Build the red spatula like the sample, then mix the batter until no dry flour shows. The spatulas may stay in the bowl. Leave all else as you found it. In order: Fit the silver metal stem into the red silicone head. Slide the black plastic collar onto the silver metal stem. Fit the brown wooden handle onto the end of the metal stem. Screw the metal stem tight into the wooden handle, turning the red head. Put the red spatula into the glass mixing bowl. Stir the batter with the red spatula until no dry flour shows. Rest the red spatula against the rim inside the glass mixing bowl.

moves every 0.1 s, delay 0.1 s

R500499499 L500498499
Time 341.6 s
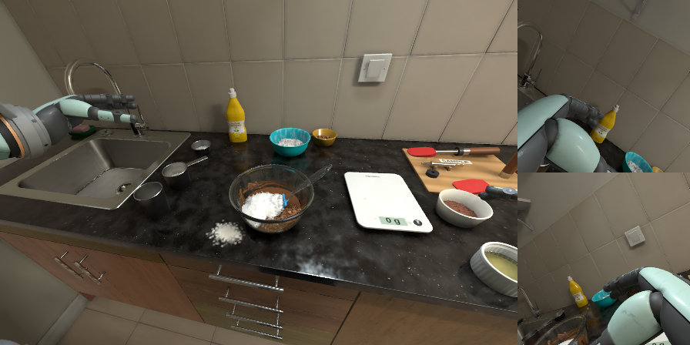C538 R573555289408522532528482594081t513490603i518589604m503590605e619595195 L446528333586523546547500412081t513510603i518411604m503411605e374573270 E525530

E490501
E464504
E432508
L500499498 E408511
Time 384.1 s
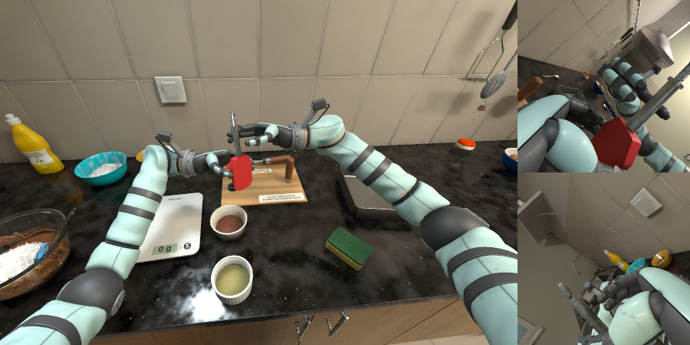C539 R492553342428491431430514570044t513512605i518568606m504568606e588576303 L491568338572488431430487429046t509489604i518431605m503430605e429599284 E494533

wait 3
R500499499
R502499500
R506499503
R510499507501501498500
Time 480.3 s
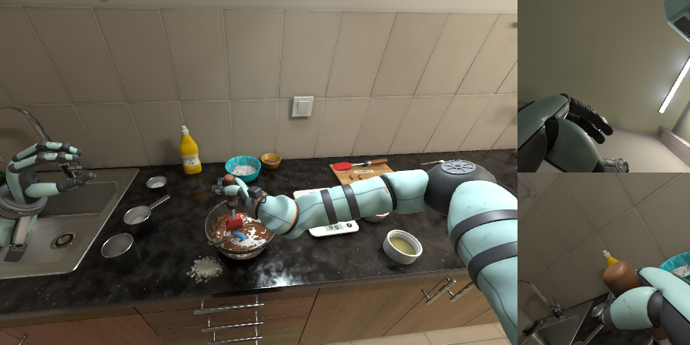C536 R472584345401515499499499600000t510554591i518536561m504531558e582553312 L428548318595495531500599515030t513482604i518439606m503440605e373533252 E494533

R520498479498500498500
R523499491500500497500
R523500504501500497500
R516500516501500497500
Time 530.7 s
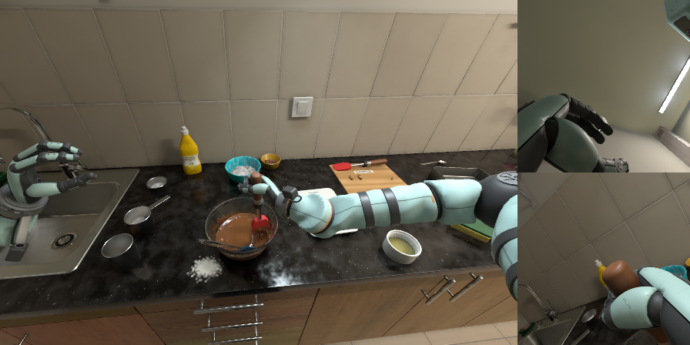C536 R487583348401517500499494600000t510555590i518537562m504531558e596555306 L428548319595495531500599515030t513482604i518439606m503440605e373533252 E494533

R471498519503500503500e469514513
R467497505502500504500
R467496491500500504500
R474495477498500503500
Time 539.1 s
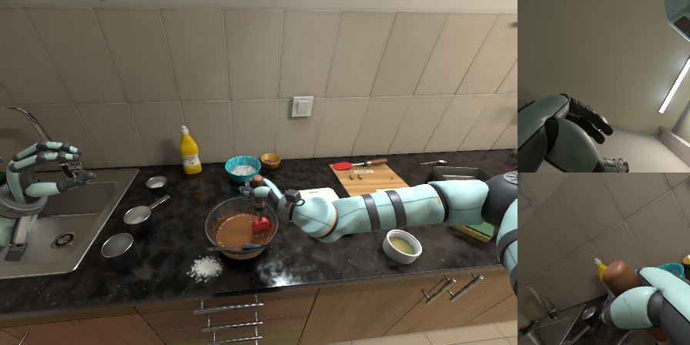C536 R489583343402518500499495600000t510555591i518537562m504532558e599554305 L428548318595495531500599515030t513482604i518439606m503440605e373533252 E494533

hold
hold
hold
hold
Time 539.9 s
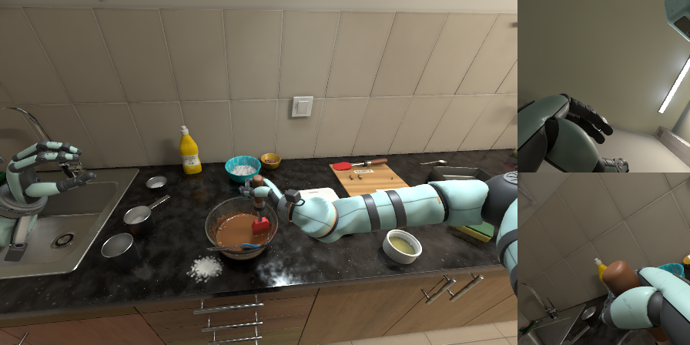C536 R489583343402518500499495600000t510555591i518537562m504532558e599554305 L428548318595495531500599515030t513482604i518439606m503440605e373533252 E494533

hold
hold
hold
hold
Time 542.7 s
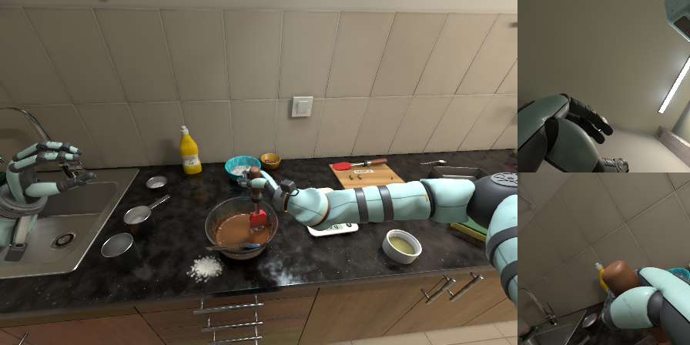C536 R486581352401515500499493600000t511555591i518537562m504531558e595556307 L428547318595495531500599515030t513482604i518439606m503440605e373533252 E494533

R470496512503500503500
R467497499501499504500
R471499484499500503500
R478499472498500503500
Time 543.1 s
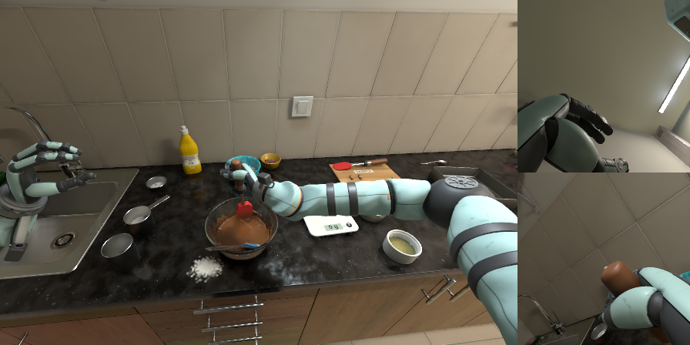C536 R473580358401510499498491600000t510555590i518537562m504531557e583561311 L428548318595495531500599514030t513482604i518439606m503440605e373533252 E494533

R488499465497500502500
R497499462497500501500
R505498462497500500500
R513499465496500498500
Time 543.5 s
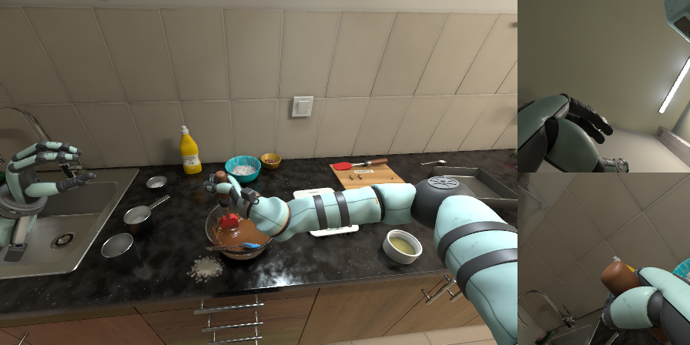C536 R467581344400507499499495600000t510555590i518537562m504532557e580562313 L429548318595495531500599515030t513482604i518439606m503440605e373533252 E494533

R523503474497500497500
R530507484499500496500
R533505495500500496500
R533502505500500496500
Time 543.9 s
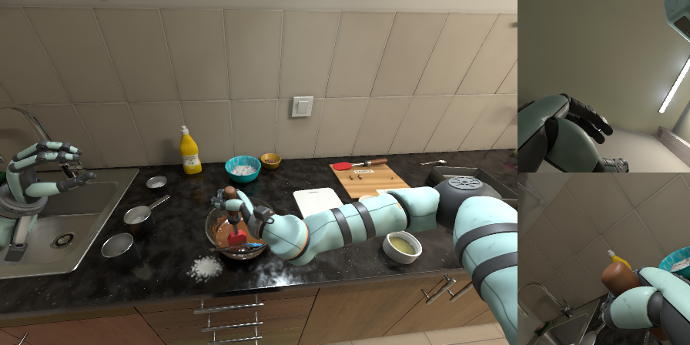C536 R475583333401511500500499600000t510555590i518537562m504532557e588560310 L428548318595495531500599515030t513482604i518439606m503440605e373533252 E494533

R530499516502500496500
R524496525503499496500
R513494531503499497500
R503493535504500499500
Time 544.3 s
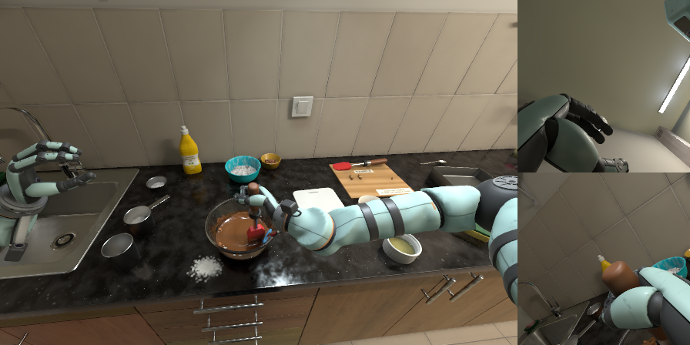C536 R487583339401516499499496600000t510555590i518537562m504532558e598556305 L428547318595495531500599515030t513482604i518439606m503440605e373533252 E494533

R494492535504500500500
R485493531504500501500
R476495524503500502500
R470497516502500503500
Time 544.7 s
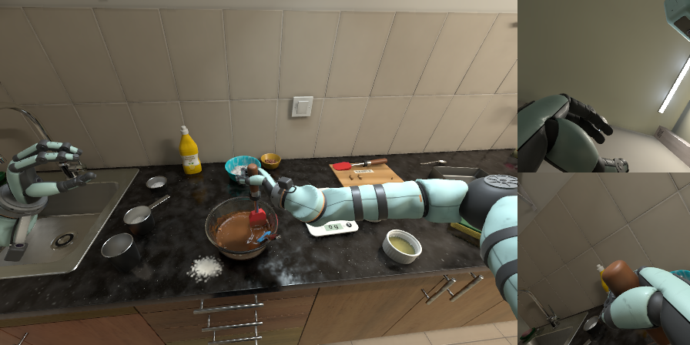C536 R484581354401514499498492600000t511555590i518537562m504531557e594558308 L428548318595495531500599515030t513482604i518439606m503440605e373533252 E494533

R468498502502500504500
R469498487500500504500
R476498475498501503500e483508504
R485499466497501502500e492507501
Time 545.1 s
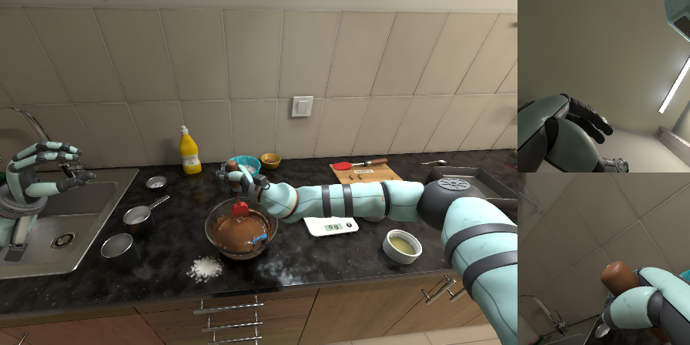C536 R471580356400509499498491600000t510555590i518537562m504531557e581562312 L428548318595495531500599514030t513482604i518439606m503440605e373533251 E494533

R495499462497500501500e499501500
R503499462497500500500
R513500465497500498500
R521503471497500497500
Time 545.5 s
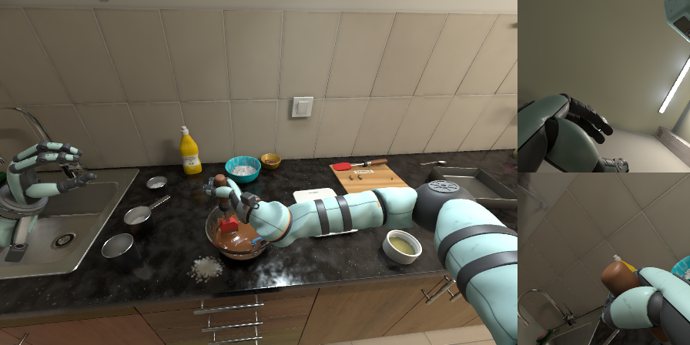C536 R467581341400507500499496600000t510555590i518537562m504532557e581564312 L429548318595495531500599515030t513482604i518439606m503440605e373533252 E494533

R528505481498500497500e521486494
R532505491499499496500e524481492
R533503504500499495500
R531500515502500496500
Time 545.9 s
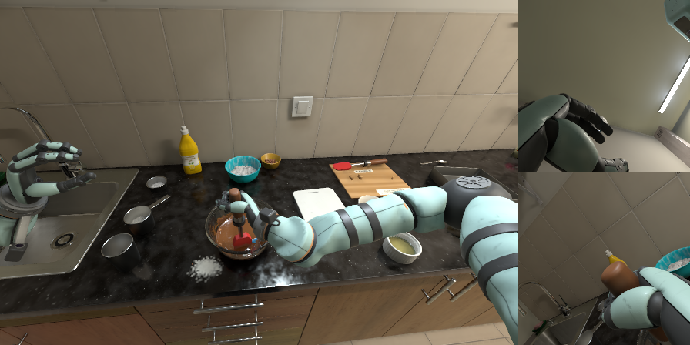C536 R476583333401511500500499600000t510555590i518537562m504532557e590559309 L428548318595495531500599515030t513482604i518439606m503440605e373533252 E494533

R525496523503500497500
R517493530503500497500
R504494534504500498500
R492497534504500500500
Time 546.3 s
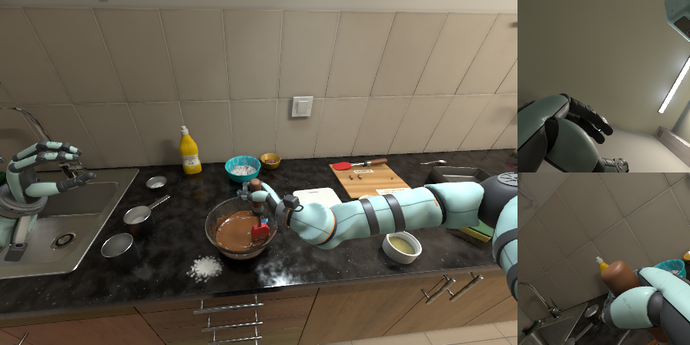C536 R488583342401516500499496600000t510555590i518537562m504532557e598554305 L428547318595495531500599515030t513482604i518439606m503440605e373533252 E494533

R482498530504500502500
R475498524504499502500
R470497512503499503500
R467497500501500504500
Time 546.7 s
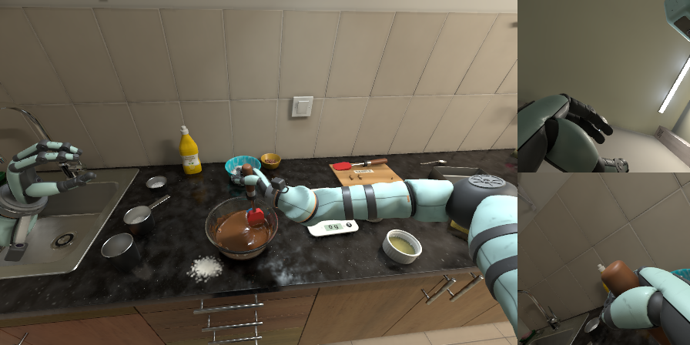C536 R481582356401513499498491600000t511555590i518537562m504531557e590559309 L428548318595495531500599514030t513482604i518439606m503440605e373533252 E494533

R470496485499501504500
R477495472498501503500
R487495465497500502500
R497497462497500501500
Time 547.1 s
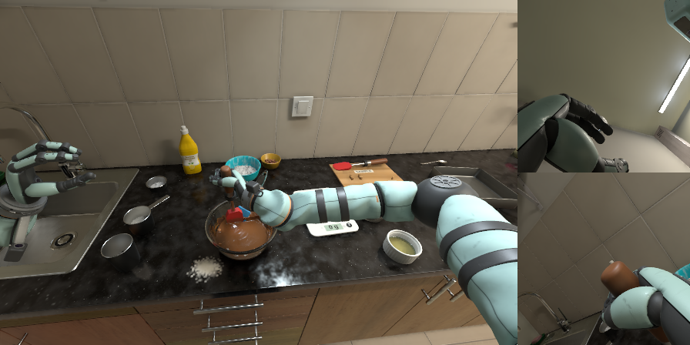C536 R468581351400508500499493600000t510555590i518537562m504532557e580561312 L428548318595495531500599515030t513482604i518439606m503440605e373533251 E494533

R508499463497500499500
R516501467497500498500
R525503477497500497500
R531506488498500496500
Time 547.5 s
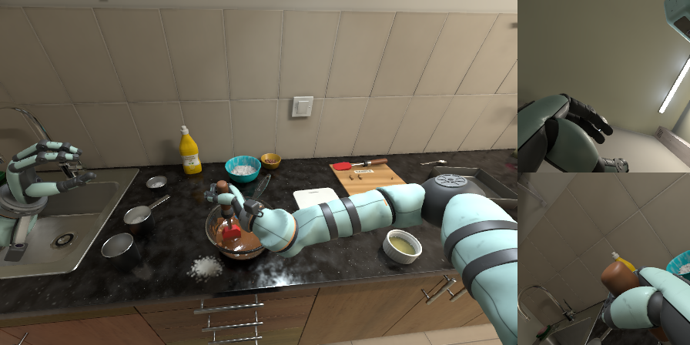C536 R470581335400508500500497600000t510555590i518537562m504532557e583561312 L429548318595495531500599515030t513482604i518439606m503440605e373533252 E494533

R533505499500499496500
R532501508502499496500
R528498517502500496500
R521495522502500497500
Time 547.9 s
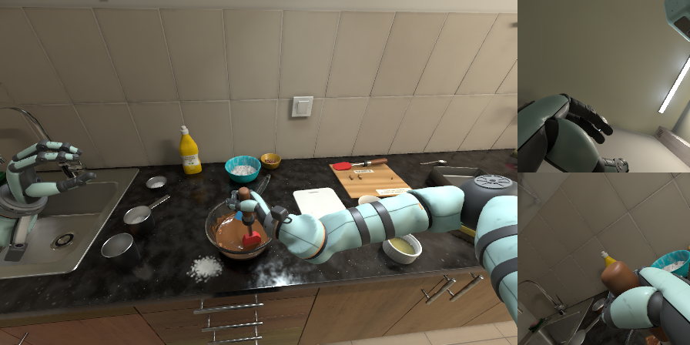C536 R483584335401514500499498600000t510555590i518537562m504532557e595557307 L428548318595495531500599515030t513482604i518439606m503440605e373533252 E494533

R513495519502500498500
R507496513502500498500
R503497506
R502497502
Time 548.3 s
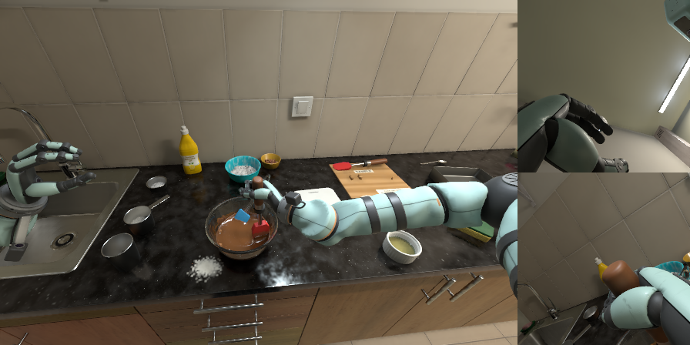C536 R489583343401516500499496600000t511555590i518537562m504532558e599554305 L428548318595495531500599515030t513482604i518439606m503440605e373533252 E494533

hold
hold
hold
hold
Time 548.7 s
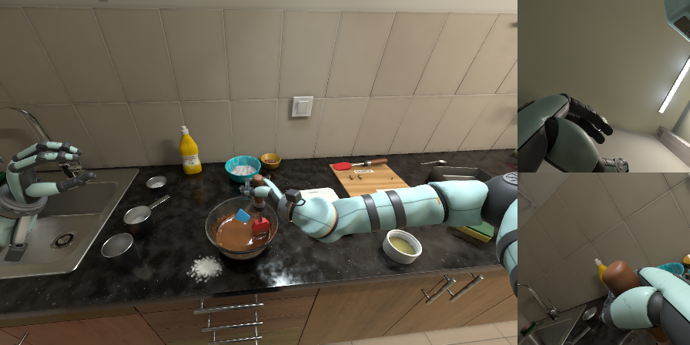C536 R489582343401516500499496600000t511555590i518537562m504532558e599554305 L428548318595495531500599515030t513482604i518439606m503440605e373533252 E494533

R502499499
hold
hold
hold
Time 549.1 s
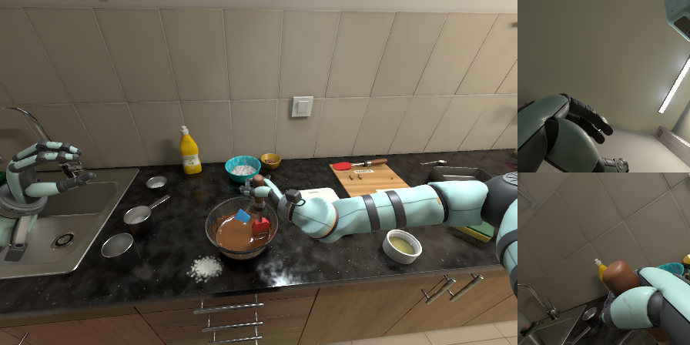C536 R489582343401516500499496600000t511555590i518537562m504532558e599554305 L428548318595495531500599515030t513482604i518439606m503440605e373533252 E494533

hold
hold
hold
hold
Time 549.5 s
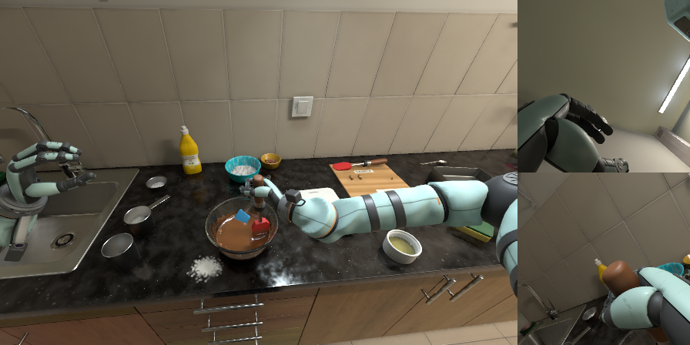C536 R489583343401517500499496600000t511555590i518537562m504532558e599554305 L428548318595495531500599515030t513482604i518439606m503440605e373533252 E494533

hold
hold
hold
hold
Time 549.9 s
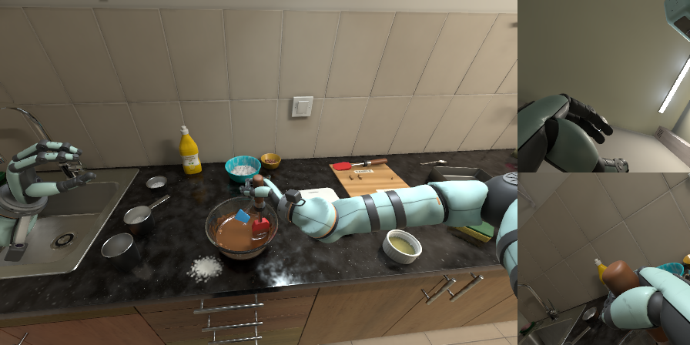C536 R489583343401516500499496600000t511555590i518537562m504532558e599554305 L428548318595495531500599515030t513482604i518439606m503440605e373533252 E494533

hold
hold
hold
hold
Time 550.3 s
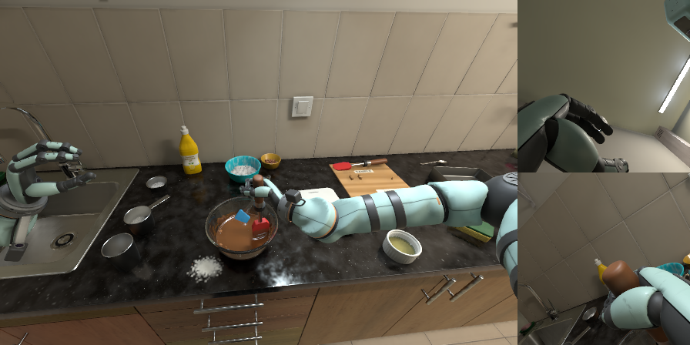C536 R489583343401516500499496600000t511555590i518537562m504532558e599554305 L428548318595495531500599515030t513482604i518439606m503440605e373533252 E494533

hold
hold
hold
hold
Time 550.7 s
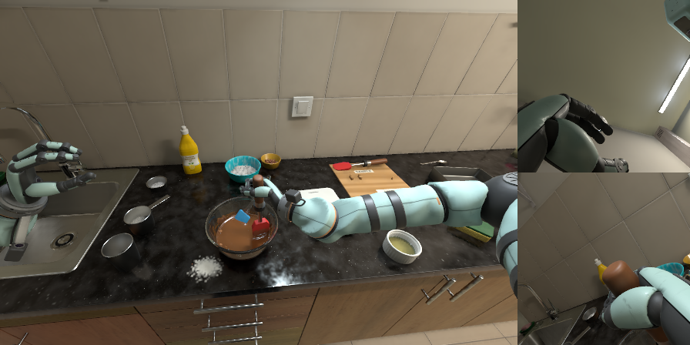C536 R489583343401516500499496600000t511555590i518537562m504532558e599554305 L428548318595495531500599515030t513482604i518439606m503440605e373533252 E494533

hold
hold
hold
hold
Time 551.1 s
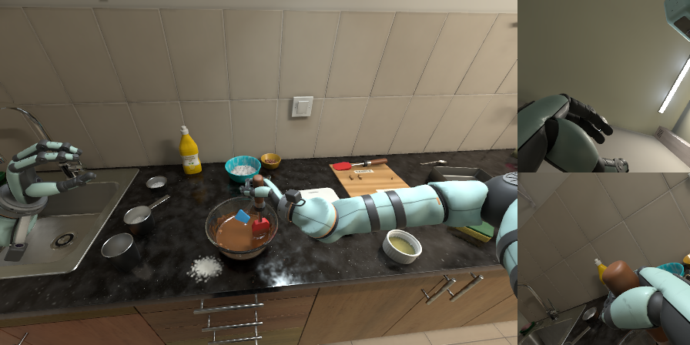C536 R489583343401516500499496600000t511555590i518537562m504532558e599554305 L428548318595495531500599515030t513482604i518439606m503440605e373533252 E494533

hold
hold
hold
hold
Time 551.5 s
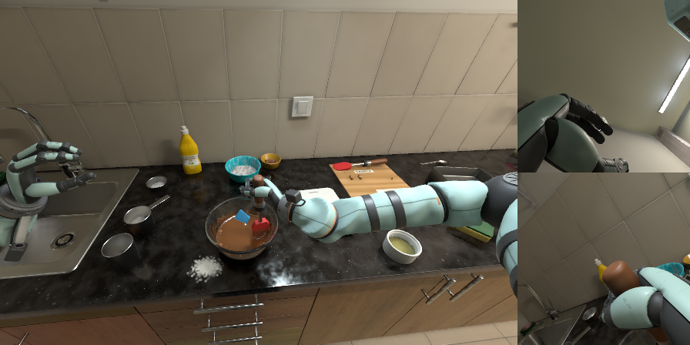C536 R489583343401516500499496600000t511555590i518537562m504532558e599554305 L428548318595495531500599515030t513482604i518439606m503440605e373533252 E494533

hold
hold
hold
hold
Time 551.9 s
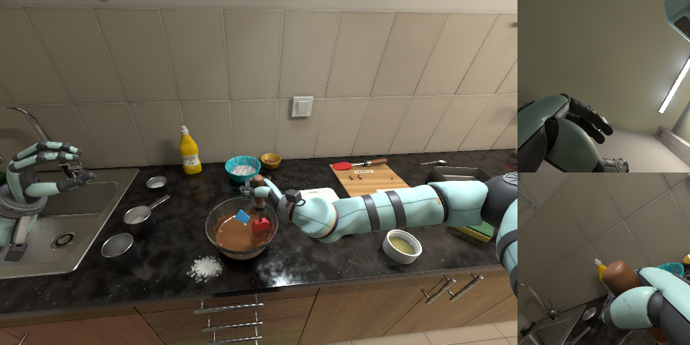C536 R489583343401516500499496600000t511555590i518537562m504532558e599554305 L428548318595495531500599515030t513482604i518439606m503440605e373533252 E494533

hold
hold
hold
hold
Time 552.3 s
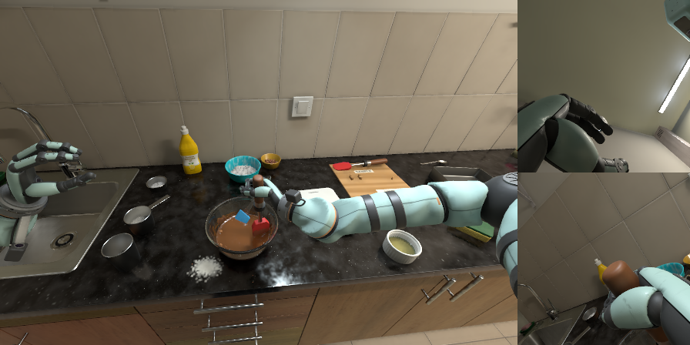C536 R489583343401516500499496600000t511555590i518537562m504532558e599554305 L428548318595495531500599515030t513482604i518439606m503440605e373533252 E494533

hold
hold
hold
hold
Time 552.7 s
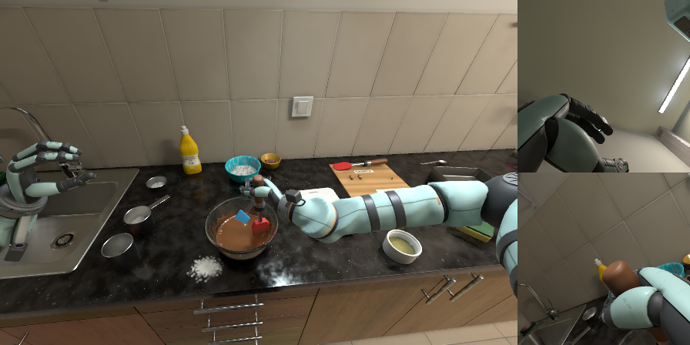C536 R489583343401516500499496600000t511555590i518537562m504532558e599554305 L428548318595495531500599515030t513482604i518439606m503440605e373533252 E494533

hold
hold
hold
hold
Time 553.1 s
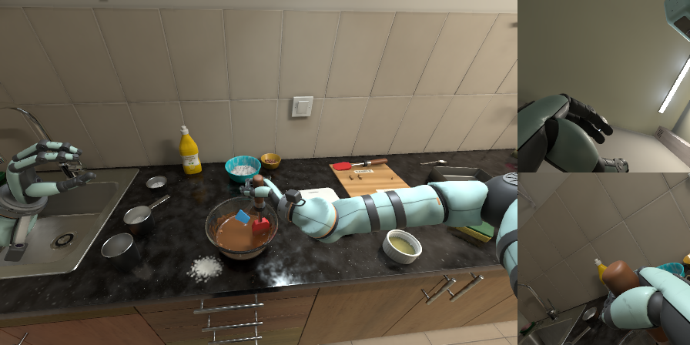C536 R489583343401516500499496600000t511555590i518537562m504532558e599554305 L428548318595495531500599515030t513482604i518439606m503440605e373533252 E494533

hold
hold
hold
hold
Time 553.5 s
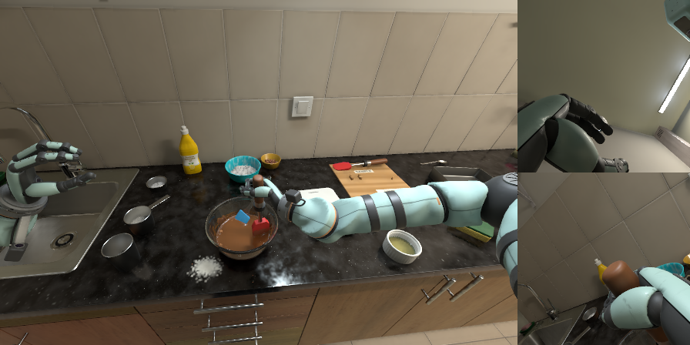C536 R489583343401516500499496600000t511555590i518537562m504532558e599554305 L428548318595495531500599515030t513482604i518439606m503440605e373533252 E494533

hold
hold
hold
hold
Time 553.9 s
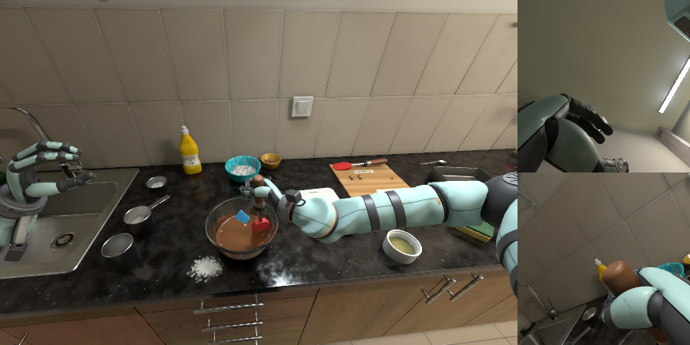C536 R489583343401516500499496600000t511555590i518537562m504532558e599554305 L428548318595495531500599515030t513482604i518439606m503440605e373533252 E494533

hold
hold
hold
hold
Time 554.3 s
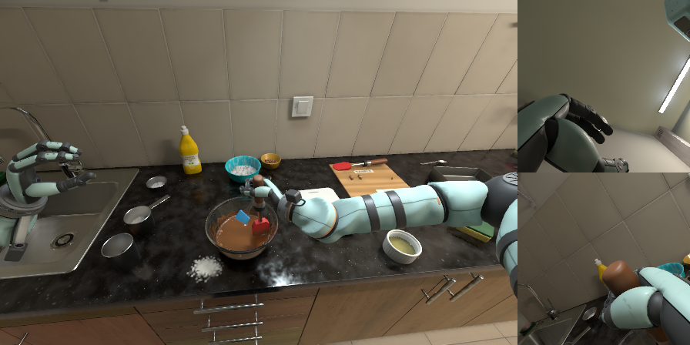C536 R489583343401516500499496600000t511555590i518537562m504532558e599554305 L428548318595495531500599515030t513482604i518439606m503440605e373533252 E494533

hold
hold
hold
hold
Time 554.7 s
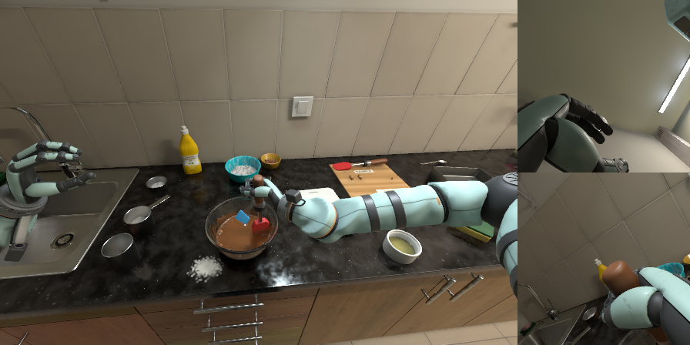C536 R489583343401516500499496600000t511555590i518537562m504532558e599554305 L428548318595495531500599515030t513482604i518439606m503440605e373533252 E494533

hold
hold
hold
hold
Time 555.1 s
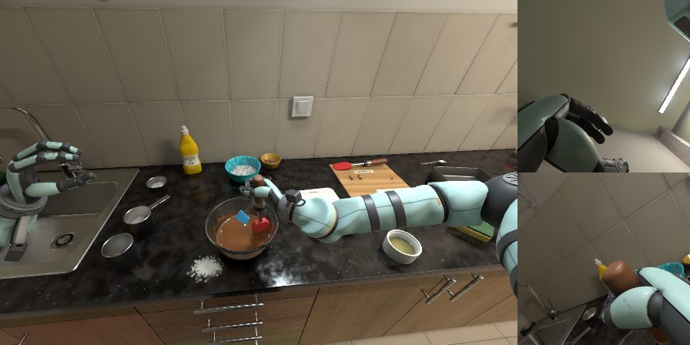C536 R489583343401516500499496600000t511555590i518537562m504532558e599554305 L428548318595495531500599515030t513482604i518439606m503440605e373533252 E494533

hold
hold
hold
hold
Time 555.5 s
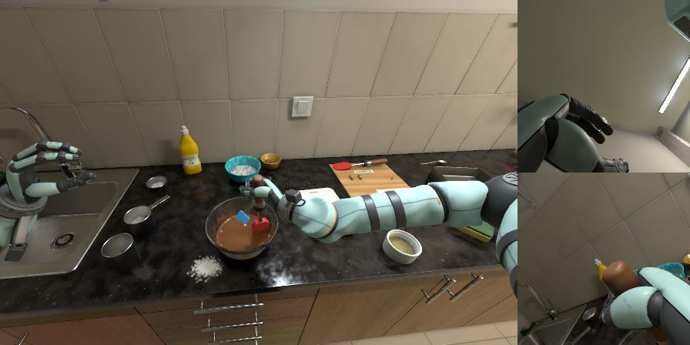C536 R489583343401516500499496600000t511555590i518537562m504532558e599554305 L428548318595495531500599515030t513482604i518439606m503440605e373533252 E494533

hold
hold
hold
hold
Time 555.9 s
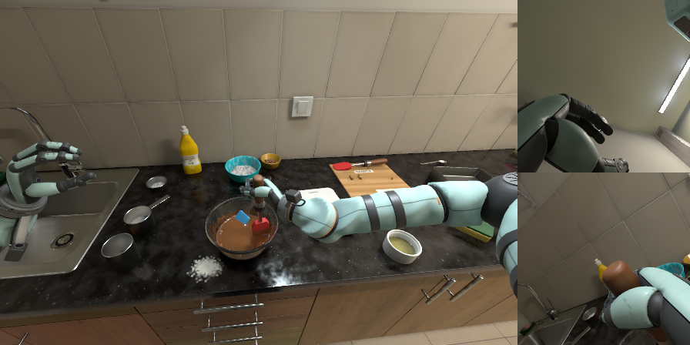C536 R489583343401516500499496600000t511555590i518537562m504532558e599554305 L428548318595495531500599515030t513482604i518439606m503440605e373533252 E494533

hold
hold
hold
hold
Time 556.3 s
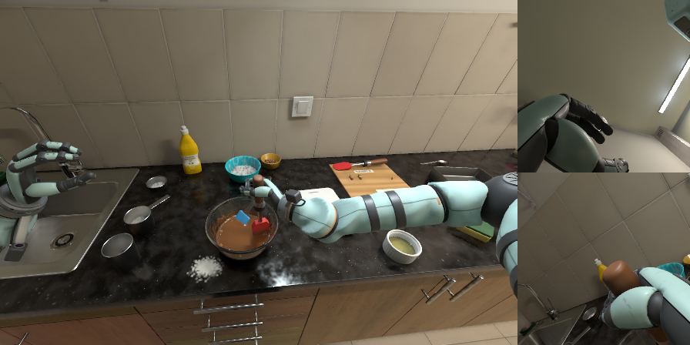C536 R489583343401516500499496600000t511555590i518537562m504532558e599554305 L428548318595495531500599515030t513482604i518439606m503440605e373533252 E494533

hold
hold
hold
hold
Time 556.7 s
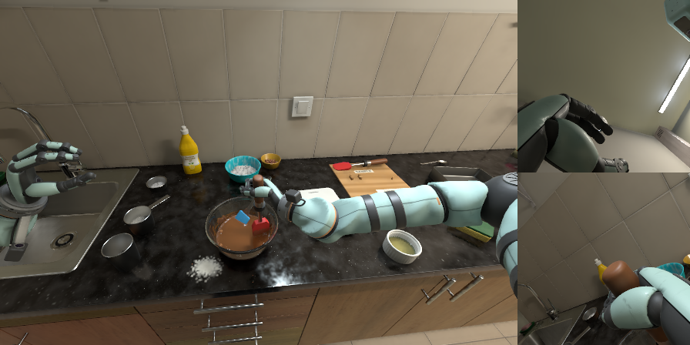C536 R489583343401516500499496600000t511555590i518537562m504532558e599554305 L428548318595495531500599515030t513482604i518439606m503440605e373533252 E494533

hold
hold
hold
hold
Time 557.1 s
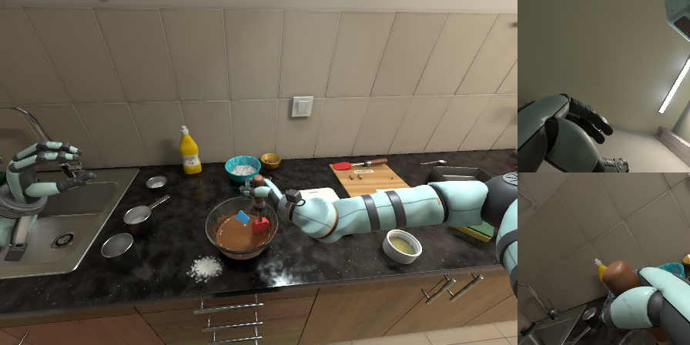C536 R489583343401516500499496600000t511555590i518537562m504532558e599554305 L428548318595495531500599515030t513482604i518439606m503440605e373533252 E494533

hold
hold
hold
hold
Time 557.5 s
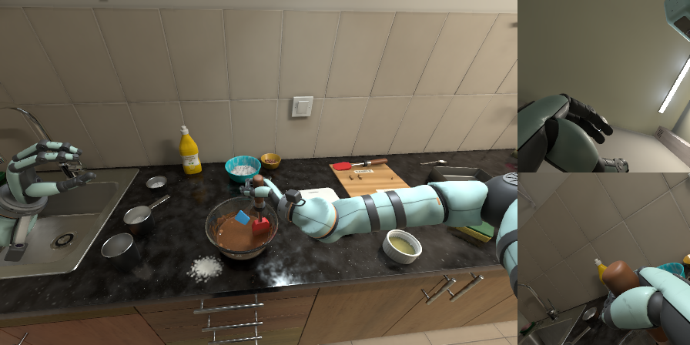C536 R489583343401516500499496600000t511555590i518537562m504532558e599554305 L428548318595495531500599515030t513482604i518439606m503440605e373533252 E494533

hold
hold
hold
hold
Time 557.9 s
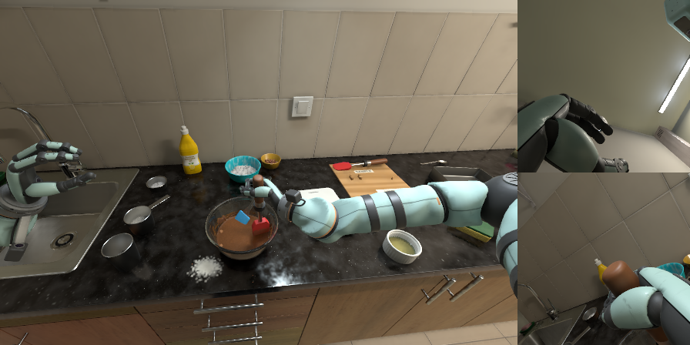C536 R489583343401516500499496600000t511555590i518537562m504532558e599554305 L428548318595495531500599515030t513482604i518439606m503440605e373533252 E494533

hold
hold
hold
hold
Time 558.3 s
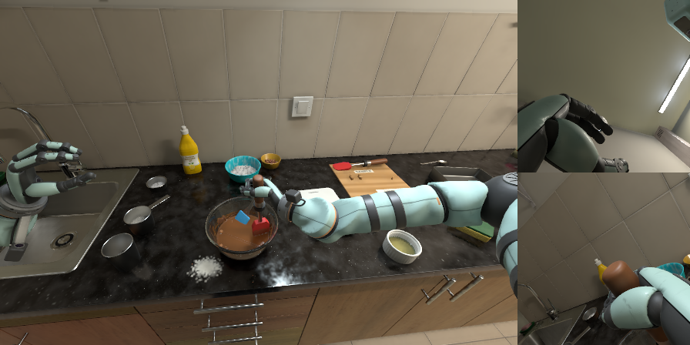C536 R489583343401516500499496600000t511555590i518537562m504532558e599554305 L428548318595495531500599515030t513482604i518439606m503440605e373533252 E494533

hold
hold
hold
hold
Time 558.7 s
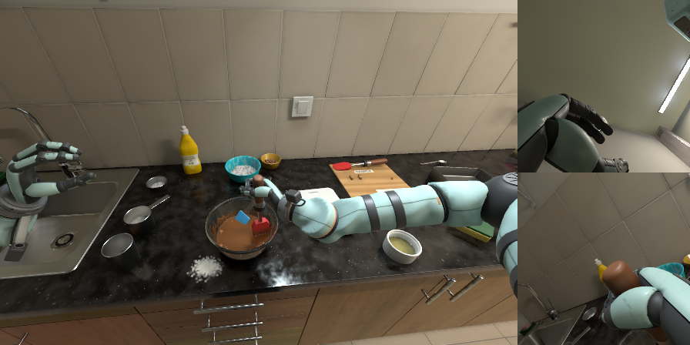C536 R489583343401516500499496600000t511555590i518537562m504532558e599554305 L428548318595495531500599515030t513482604i518439606m503440605e373533252 E494533

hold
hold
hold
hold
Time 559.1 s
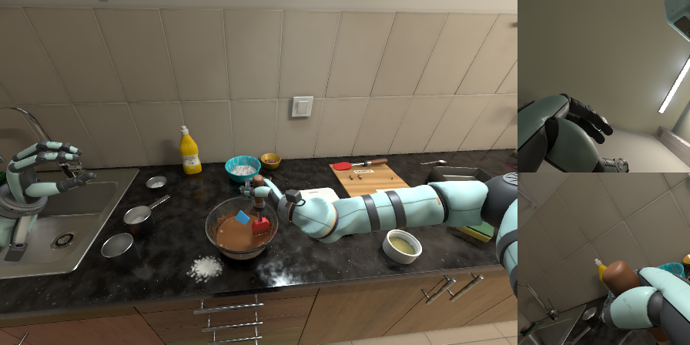C536 R489583343401516500499496600000t511555590i518537562m504532558e599554305 L428548318595495531500599515030t513482604i518439606m503440605e373533252 E494533

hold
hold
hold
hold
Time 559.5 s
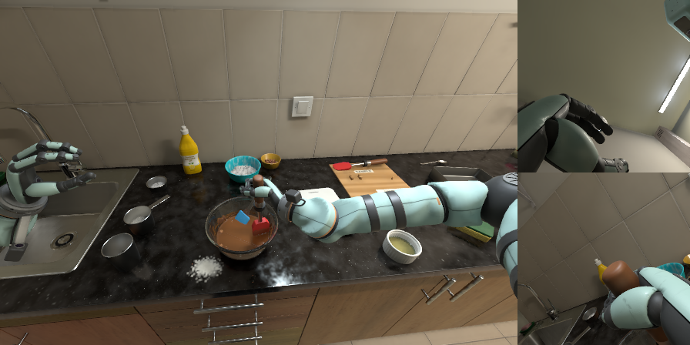C536 R489583343401516500499496600000t511555590i518537562m504532558e599554305 L428548318595495531500599515030t513482604i518439606m503440605e373533252 E494533

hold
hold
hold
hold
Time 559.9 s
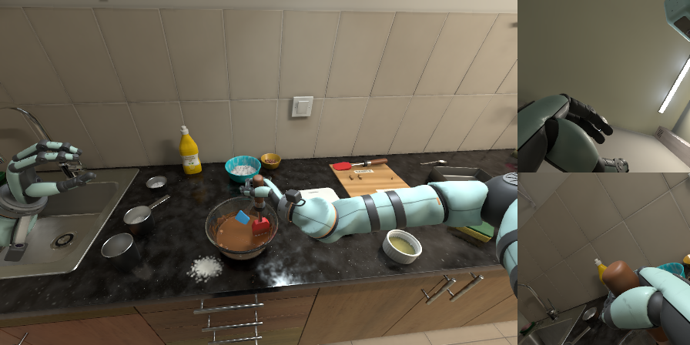C536 R489583343401516500499496600000t511555590i518537562m504532558e599554305 L428548318595495531500599515030t513482604i518439606m503440605e373533252 E494533

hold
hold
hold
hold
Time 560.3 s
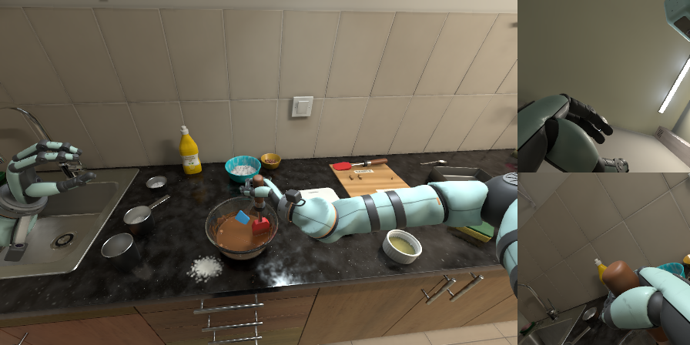C536 R489583343401516500499496600000t511555590i518537562m504532558e599554305 L428548318595495531500599515030t513482604i518439606m503440605e373533252 E494533

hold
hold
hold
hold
